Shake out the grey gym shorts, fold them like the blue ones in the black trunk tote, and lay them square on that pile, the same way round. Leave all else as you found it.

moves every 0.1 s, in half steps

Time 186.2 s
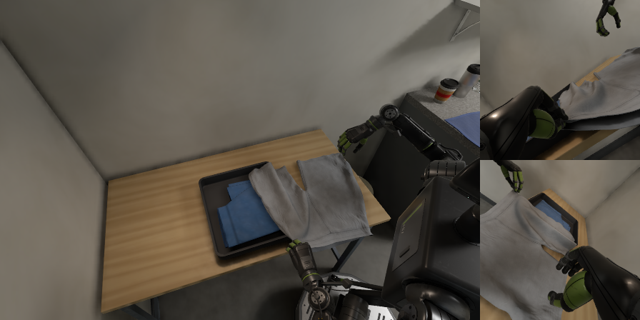C548 R613709446490599498403490479043t515518624i521576625m504576625r488577621l472579609e693692411 L544733347487579561516562423000t512457623i521451625m504448627r488453622l473451609e544701224

R431488494
R431488494501498503500e479470541
R431490494
R431490494499498504500
R430490493
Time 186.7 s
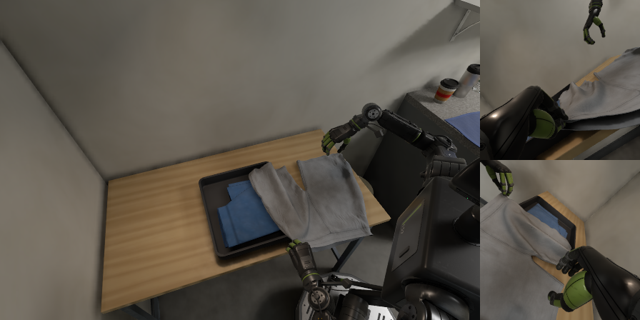C548 R595707445489599498403488478043t515518624i521576625m504576625r488577621l472579609e686684422 L544733347487579561516562423000t512457623i521451625m504448627r488453622l473451609e544701224

R431492492
R432494493501498503500
R432496493
R432496493499498504500
R431496492
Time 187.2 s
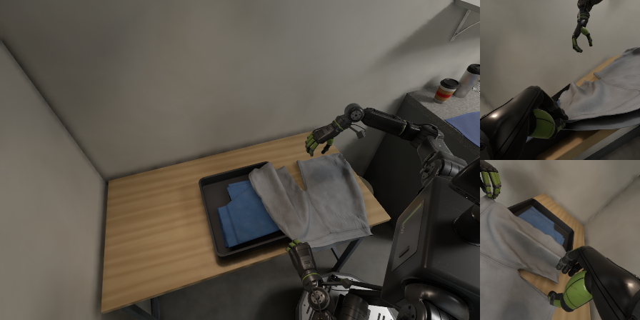C548 R576706444487599497404487477043t515518624i521576625m504576625r488577621l472579609e674678431 L544733347487579560516562423000t512457623i521451625m504448627r488453622l473451609e544701224

R431498492
R432498490
R432500490501500498500
R433502488
R435504489
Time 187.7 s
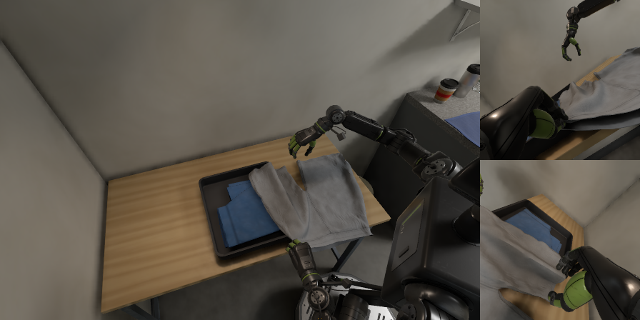C548 R558707442488599497404487476043t515518624i521576625m504576625r488577621l472579609e654686433 L544733347487579560516562423000t512457623i521451625m504448627r488453622l473451609e544701224

R435506489501500498500
R435508489
R435512489
R436514491503500499500
R436514491
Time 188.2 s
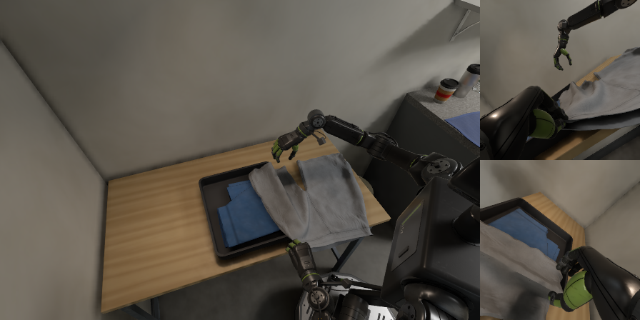C548 R540710440489599497403489476043t515518624i521576625m504576625r488577621l472579609e636689432 L544733347487579561516562423000t512457623i521451625m504448627r488453622l473451609e544701224

R435514489501500498500
R436516491
R441518491
R446518490
R453514490501500498500
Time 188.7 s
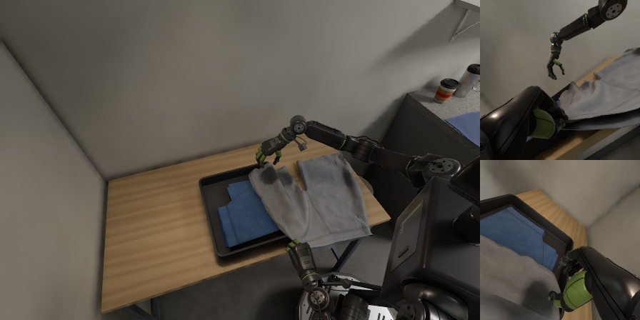C548 R523715437491600497403490476043t515518624i521576625m504576625r488577621l472579609e619689427 L544733347487579561516562423000t512457623i521451625m504448627r488453622l473451609e544701224

R463510494
R472508495
R480506494
R486504495
R494500498
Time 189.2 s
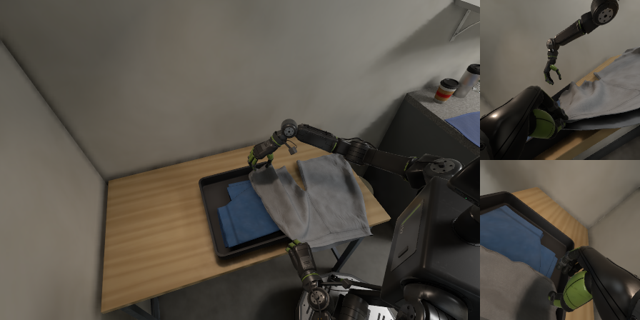C548 R515718436492600498403491476043t515518624i521576625m504576625r488577621l472579609e611688424 L544733347487579561516562423000t512457623i521451625m504448627r488453622l473451609e544701224

hold
hold
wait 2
R503498499
R504498501
hold
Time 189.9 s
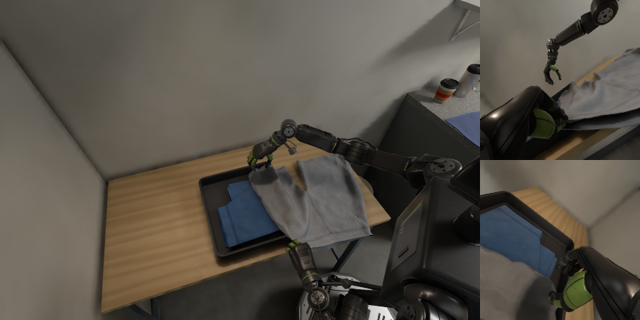C548 R515718436491600498403491476043t515518624i521576625m504576625r488577621l472579609e612688424 L544733347487579561516562423000t512457623i521451625m504448627r488453622l473451609e544701224

hold
hold
R497502498501500498500t500503500i500499500r500499500l500499500
R493506496501500496500t501507499i500497500m500499500
R486512493503498492500t500502500i500499500
R478520490504498491500t500498500
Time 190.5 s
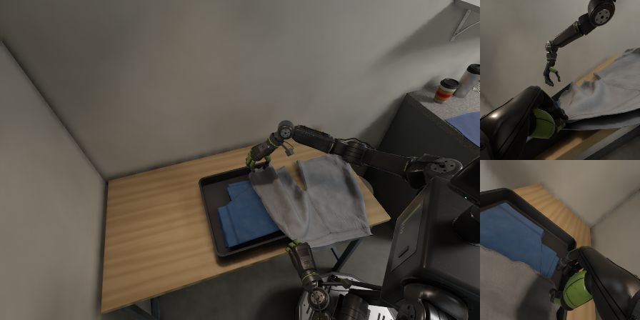C548 R513721436496600499403496475038t515522624i521574625m504576625r488576621l472578609e609687423 L544733347487579561516562423000t512457623i521451625m504448627r488453622l473451609e544701224

R476526489503498488500
R478526490503498488500
R481526492503498488500
R486528493503498488500
R490530493503496488500
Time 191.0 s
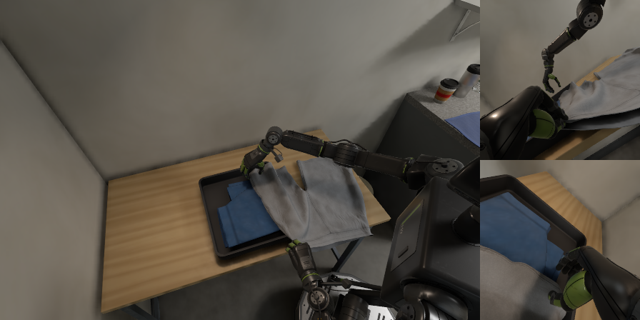C548 R507729434507600502404508473041t515519624i521575625m504576625r488576621l472578609e598683418 L544733347487579561516562423000t512457623i521451625m504448627r488453622l473451609e544701224

R492530494503498488500
R495530497
R498530499
R502532501
R501530498
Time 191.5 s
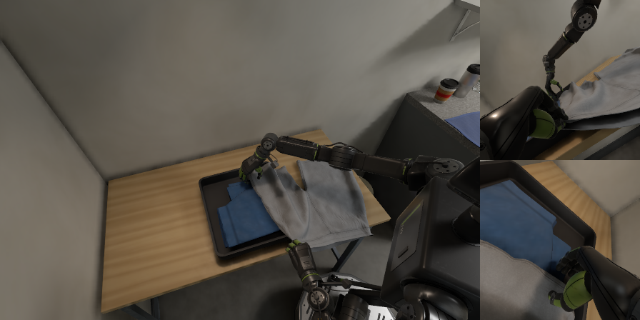C548 R506738433512599503404512473041t515519624i521575625m504576625r488576621l472578609e592682413 L544733347487579561516562423000t512457623i521451625m504448627r488453622l473451609e544701224

R501522498
R503514499
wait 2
R504502498
Ri500502500
Rt500504500i500497500m500496500r500496500l500494500
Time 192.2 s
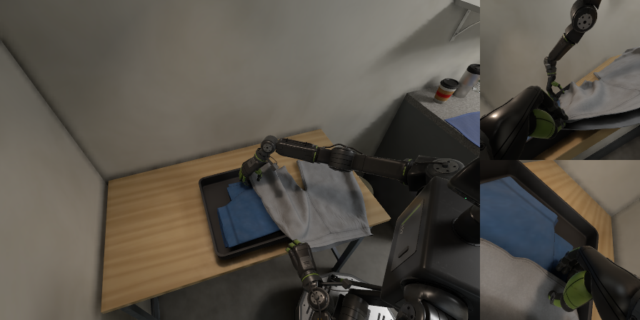C548 R506741433511599503404512473041t515519624i521574625m504575625r488576621l472578609e591683412 L544733347488579561516562423000t512457623i521451625m504448627r488453622l473451609e544701224

R506502499
R507502500t500504500m500496500r500496500l500494500
R509502501t500504500i500497500m500496500r500496500l500495500
R509502501i500496500m500496500r500496500l500495500
R509504501501498498500t500504500m500496500r500496500l500495500
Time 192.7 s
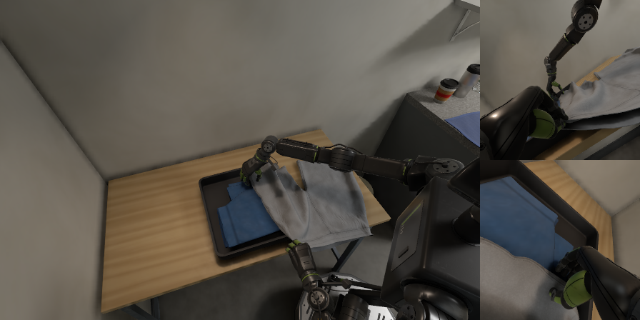C548 R506741433511599503404511473030t515525624i521570625m504569625r488569621l472568609e592683412 L544733347487579561516562423000t512457623i521451625m504448627r488453622l473451609e544701224

R509504501t500504500i500497500m500496500r500496500l501495500
R510502500t500504500i500497500m500496500r500496500l501495500
R510504500t500504500i500497500m500496500r500496500l500496500
R511504502t500504500i500497500m500496500r500496500l500496500
Rt500504500i500497500m500496500r500496500l500496500
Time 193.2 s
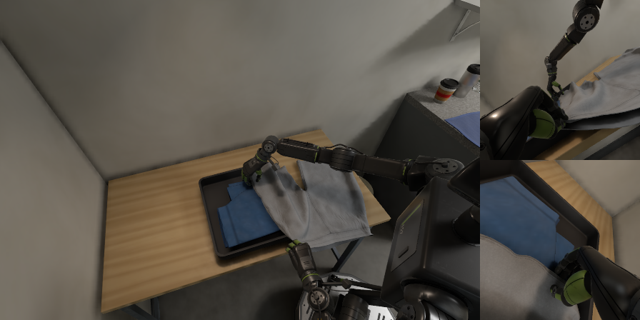C548 R507741433511599504405512472019t515530624i521566625m504563625r488563621l472561609e593684413 L544733347488579561516562423000t512457623i521451625m504448627r488453622l473451609e544701224

R511504502t500504500i500497500m500496500r500496500l500496500
R509504501499500497500t500504500i500497500m500495500r500496500l500496500
R509504501t500504500i500502500m500495500r500496500l500496500
R509504501t500504500m500495500r500496500l500496500
Rt500504500m500495500r500496500l500496500
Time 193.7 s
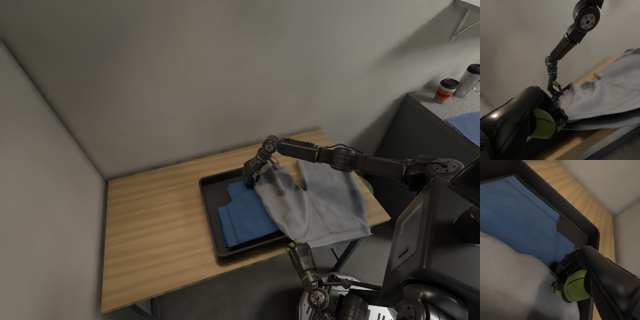C548 R508741434512599503405512472010t515536624i521566624m504556625r488557621l472555609e593684413 L544733347488579561516562423000t512457623i521451625m504448627r488453622l473451609e544701224

Rt500505500i500503501m500495500r500496500l500496500
Rt500505500m500494500r500496500l500495500
Rt500505500m500494500r500496500
Rt499507500m500493499r500496500
Rt499507500r500496500
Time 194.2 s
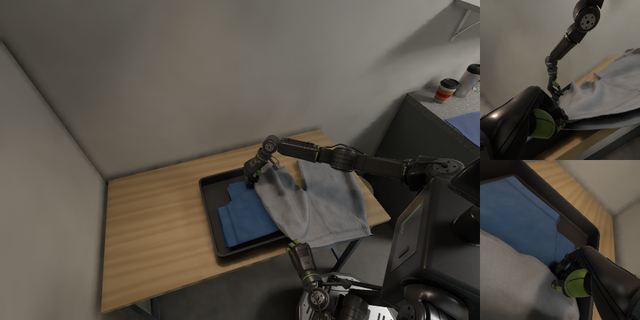C548 R508741434512599503405512472004t516539626i521566625m503551627r488551621l472549609e593684413 L544733347487579561516562423000t512457623i521451625m504448627r488453622l473451609e544701224

Rt499508499m501496499r500496500
Rt501520492i500490498m502491496r499500500l500503500
Rt504538482i499481495m502486493r500501500l500502500
Rt506548471i499475491m502482490r500501500
hold
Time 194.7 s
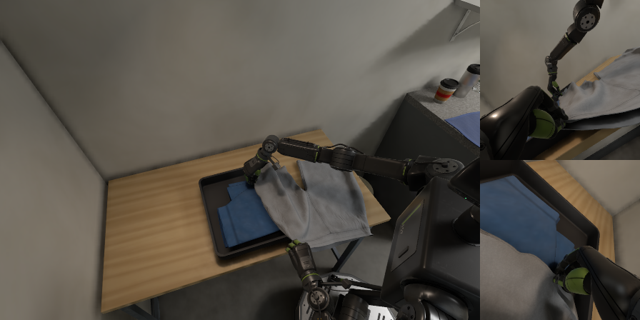C548 R508741434512599504405512472000t517549624i522561625m504549627r488550621l472551609e593684413 L544733347488579561516562423000t512457623i521451625m504448627r488453622l473451609e544701224

Rr500499500
Rm502485491l500499500
hold
R504500498t504539474m502489493
R504496498
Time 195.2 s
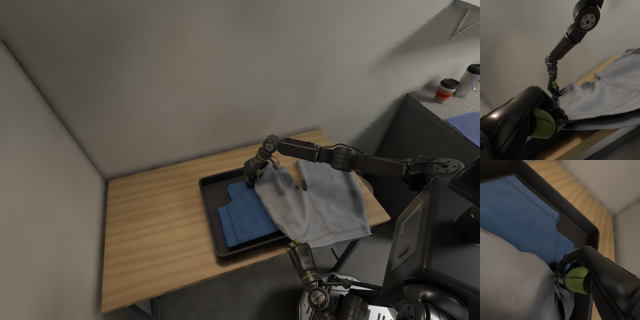C548 R508741434512599504405513472000t518552623i523563625m504544624r488549621l472550609e593684413 L544733347488579561516562423000t512457623i521451625m504448627r488453622l473451609e544701224

R506488499499502502500
R507478500
R508472503501500503500m501494496
R508472503499500504500t504534476i497475490
R508474503
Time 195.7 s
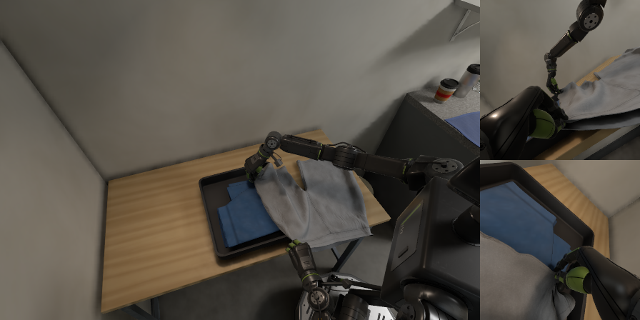C548 R509735435510599503404510473000t518556622i524565626m505537620r488549621l472550609e597685416 L544733347487579561516562423000t512457623i521451625m504448627r488453622l473451609e544701224

R508474503498502503500
R505472503499500504500
R506474502
R508472503501500503500
R508474503498500503500
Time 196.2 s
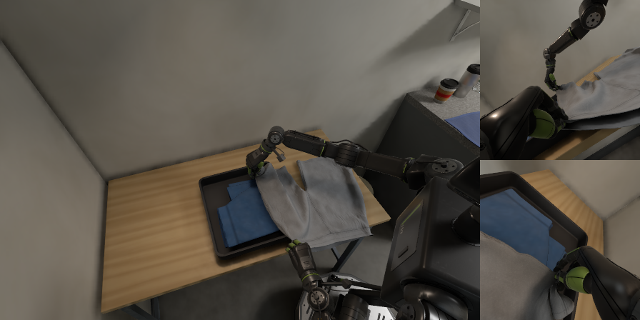C548 R511729436507600503404507473000t518556622i524565626m505537620r488549621l472550609e600685418 L544733347488579561516562423000t512457623i521451625m504448627r488453622l473451609e544701224

R506482502498500503500
R504486501
hold
hold
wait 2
R503494499
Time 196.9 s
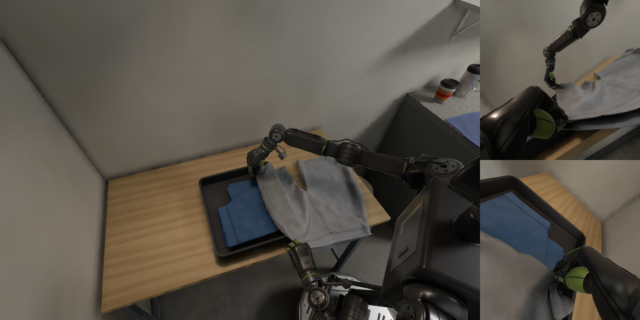C548 R511727436506600502404506473000t518556622i524565626m505537620r488549621l472550609e601685419 L544733347487579561516562423000t512457623i521451625m504448627r488453622l473451609e544701224

R506490499501502503500 L503496499
R509484501499504504500 L503494499
R513478502499504504500 L506494499
R518470502498504506500 L506492499500502500500
R522466503498506506500 L507490500
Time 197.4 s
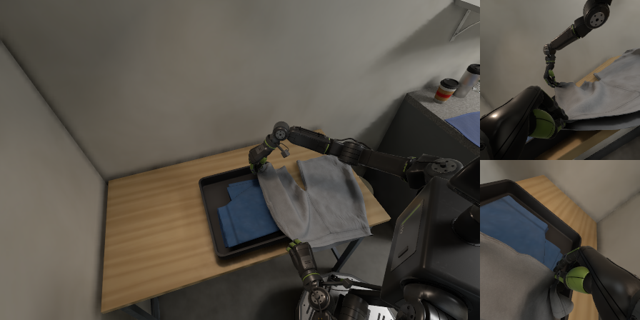C548 R513723436503600501403503475000t518556622i524565626m505537620r488549621l472550609e605686422 L544733347488579561516562423000t512457623i521451625m504448627r488453622l473451609e544700224

R525464502497508508500 L507488500
R527462504497508508500 L507488500500502500500
R529466503497506508500e538500519 L506488502
R529466503499506509500 L506488502
R529470503499508509500 L507488500500502500500
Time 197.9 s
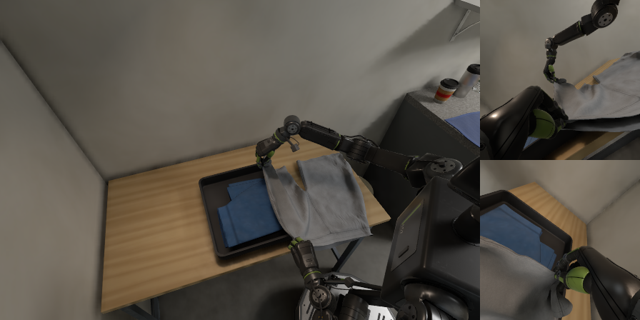C548 R520713437495600500402495482000t518556622i524565626m505537620r488549621l472550609e615687427 L546730347489579561514562423000t512457623i521451625m504448627r488453622l473451609e542699225

R529470503499508509500 L508488498
R532472503497506508500 L509488501499504502500
R534474504497506508500 L509488501498504503500
R534478504499508509500 L507490500498504503500
R534478504500508510500 L507490500499506502500
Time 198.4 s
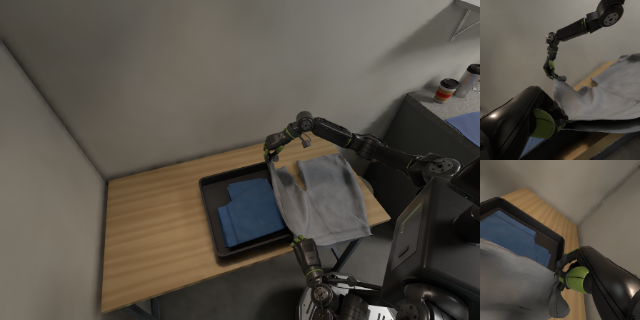C548 R528707438487599499402487489000t518556622i524565626m505537620r488549621l472550609e626689430 L547727348489579560511561422000t512457623i521452625m504448627r488453622l473451609e540697226

R537480503499508509500 L509488501499506502500
R538480504499508509500 L509488501496504502500
R541480504499508509500 L507490500498504503500
R541482504499508509500 L510490500499506502500
R541482504500508510500 L510490500499506502500
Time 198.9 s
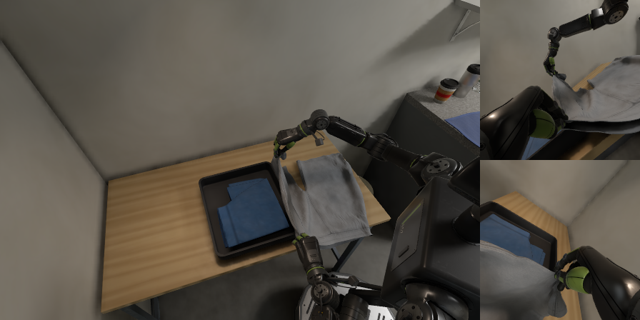C548 R537702439479598499402479495000t518556622i524565626m505537620r488549621l472550609e639690431 L549725348491580559507560420000t512457623i521452625m504448627r488453622l473451609e536695227

R541484504500508510500 L510490500498504503500
R542486502499506509500 L507490500498504503500
R542488502500506507500 L507490500499504502500
R535492502500506507500 L507492500499504502500
R528494502499504504500 L506494499499504502500
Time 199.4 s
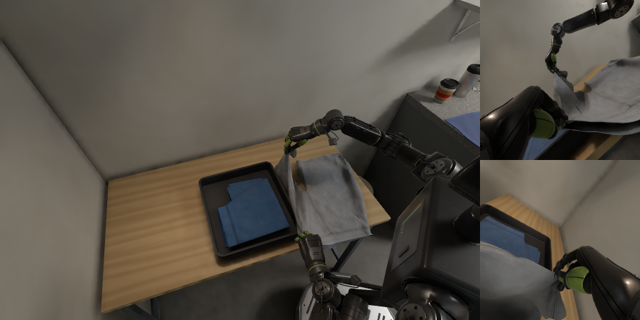C548 R548699441470596501405470502000t518556622i524565626m505537620r488549621l472550609e654689431 L551723349491581558502559419000t512457623i521452625m504448627r488453622l473451609e534693229

R519496501498502503500 L503494499
R510496500499502502500 L503496499
R504498498
hold
R501496498
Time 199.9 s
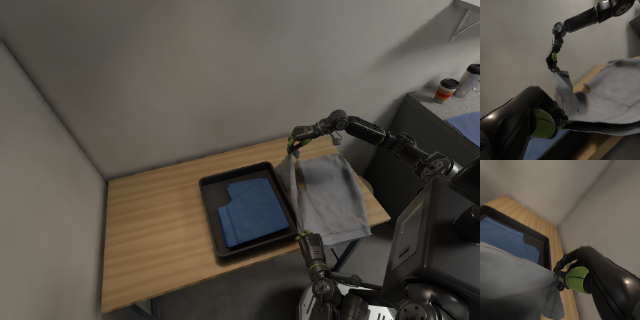C548 R550699441469595501405469504000t518556621i524565626m505537620r488549621l472550609e657689431 L552722349492581558501559419000t512457623i521452625m504448627r488453622l473451609e533693229

hold
hold
hold
L499500497
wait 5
R499496497 L499498497
R497496498 L498498496 B499499500
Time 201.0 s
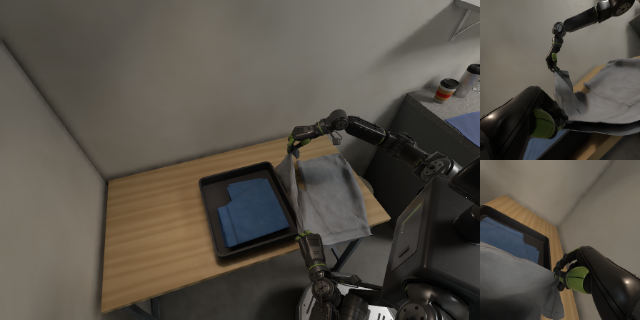C548 R550698441469595501405469504000t518556621i524565626m505537620r488549621l472550609e657689431 L551722349492581558501559419000t512457623i521452625m504448628r488453622l473451609e533693229

R497498498 L497498498 B498499501
R497498498 L496498499 B497498501
R496498499 L493498500 B496498501
R493498500 L491498499 B495497501
R493498500502502501500 L490498500500502500500 B495497501
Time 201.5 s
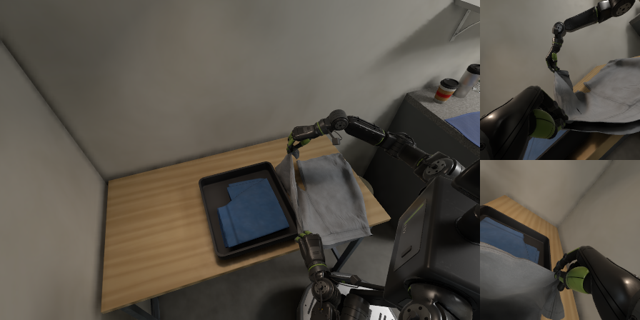C548 R550699441469595501405469503000t518556621i524565626m505537620r488549621l472550609e656689431 L551723349492581558501559419000t512457623i521452625m504448628r488453622l473451609e535692228

R491496499 L488498499 B494497501
R488496499 L487498501 B493497501
R487496501 L486498500 B493496502
R487498501 L484498502 B492495502
R484498502 L482498502 B491495502
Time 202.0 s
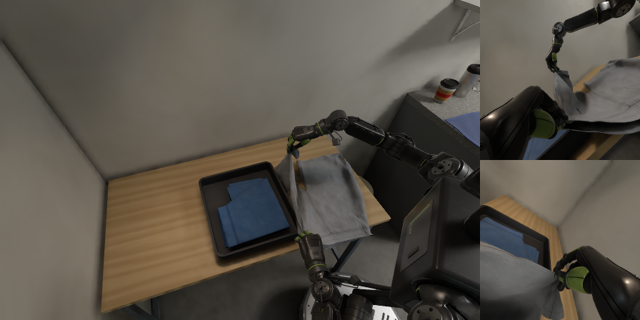C548 R550698441469595501405469503000t518556621i524565626m505537620r488549621l472550609e656690431 L551722349492581558501559419000t512457623i521452625m504448628r488453622l473451609e538690228

R484498502500502500500 L482498502499502502500 B491495502
R483496500 L480498501 B490495502
R482496502 L478498500 B489494502
R480496501 L477498501 B489494502
R480496501 L477498501500502500500 B489493502
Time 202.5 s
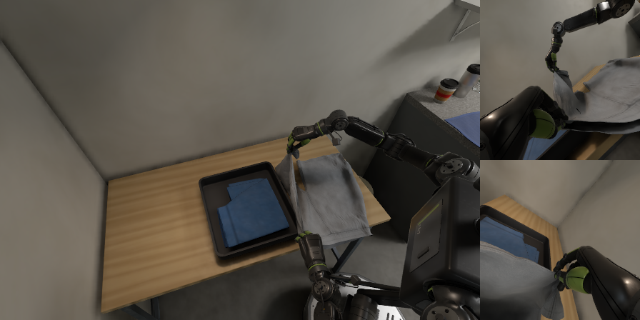C548 R550698441469595501405469503000t518556621i524565626m505537620r488549621l472550609e656691431 L551722349491581558501558419000t512457623i521452625m504448628r488453622l473451609e542687228

R479498503500502500500 L476498503 B488493503
R478498504 L473498504 B487493503
R479496503 L473498504 B487493503
R477496501 L473498501500502500500 B487493503
R474498502500502500500 L472498503 B486492503
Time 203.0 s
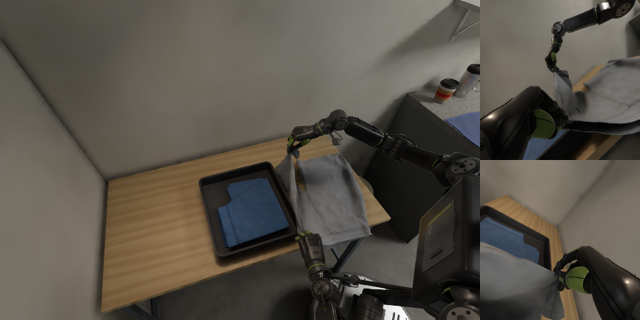C548 R550698441469595501405469503000t518556621i524565626m505537620r488549621l472550609e655691430 L551722349492581558501558419000t512457623i521452625m504448628r488453622l473451609e548683228

R473498504 L471498504 B486492503
R476496503 L472498505 B485492503
R476496503501502503500 L471498504500502500500 B485492503
R474498502 L470498501 B485492503
R473496504 L469498503 B485491503
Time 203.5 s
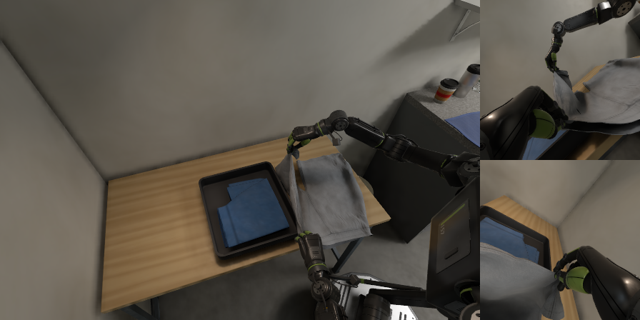C548 R550698441469595501405469504000t518556621i524565626m505537620r488549621l472550609e656691429 L551722349492581558501558419000t512457623i521452625m504448628r488453622l473451609e555679229

R472496503500502500500 L471500504499502502500 B485491503
R473496504 L469498506 B485492503
R475498505 L469498506 B485492504
R473496504 L469498503 B485491504
R473498501502502501500 L470498501500502500500 B485491503
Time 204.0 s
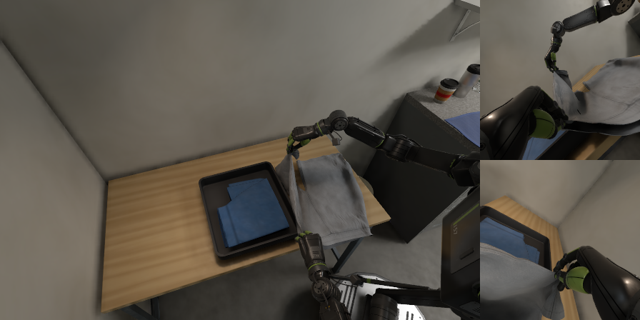C548 R550698441469595501405469503000t518556621i524565626m505537620r488549621l472550609e656689428 L551723349492581558501558419000t512457623i521452625m504448628r488453622l473451609e562675231

R473498504 L471496504 B485492503
R475498505500502500500 L471498504 B485492503
R476496503 L469498503500502500500 B485492503
R476496503 L471498504 B486492503
R476496503500502500500 L471498504 B486492503
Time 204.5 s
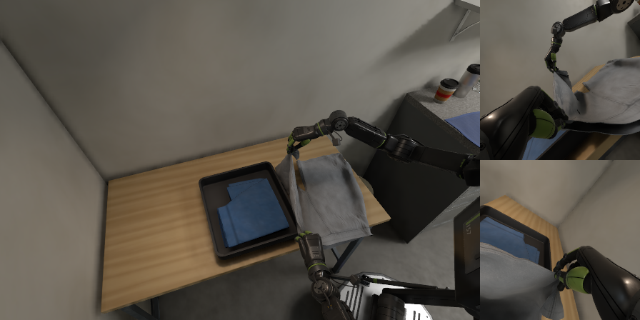C548 R550699441469595501405469504000t518556621i524565626m505537620r488549621l472550609e656687425 L551722349492581558501558419000t512457623i521452625m504448628r488453622l473451609e569671234

R474498502 L473498504 B486492503
R476498503 L473496504502502501500 B487492503
R479496503502502501500 L474498502 B487493503
R479496503 L473498504 B487493503
R480498501 L476498503 B488493503
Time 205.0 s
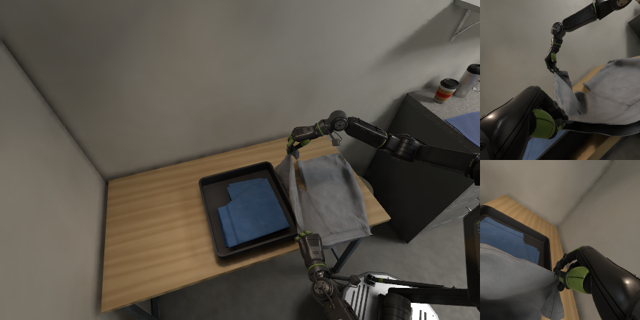C548 R550699441469595501405469504000t518556621i524565626m505537620r488549621l472550609e657684423 L551723349492581559501559419000t512457623i521452625m504448628r488453622l473451609e576669236

R482496502 L479498503 B489493502
R481498504 L478498504499502502500 B489494502
R482498502500502500500 L478498504 B489494502
R484496502 L480498501 B490495502
R486496500 L482496502500500500500 B491495502
